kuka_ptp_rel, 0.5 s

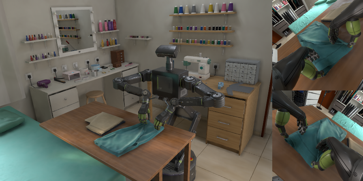R joints 87 24 -103 127 -139 74 -77, 378 27 825, -5 19 -98, 97 22 -1, 48, tips 15 15 124, 21 78 126, 4 78 126, -13 78 122, -28 81 110. L joints 77 66 -93 134 51 -53 61, 387 155 824, -8 -18 -98, -94 35 1, 48, tips 15 -16 124, 21 -78 126, 4 -78 125, -13 -78 121, -28 -81 109. Torso joints 329. Base. Camera 1559 1021 1644, -69 -64 -34, -67 74 -5

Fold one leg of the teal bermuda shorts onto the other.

R: PTP_REL {A1 -3.34, A2 -1.18, A3 -3.10, A4 -0.44, A5 -8.13, A6 1.46, A7 2.81}
R: GRIP(48.3)
L: PTP_REL {A1 -5.33, A2 -0.48, A3 -0.92, A4 0.13, A5 -11.40, A6 1.82, A7 4.71}
L: GRIP(47.8)
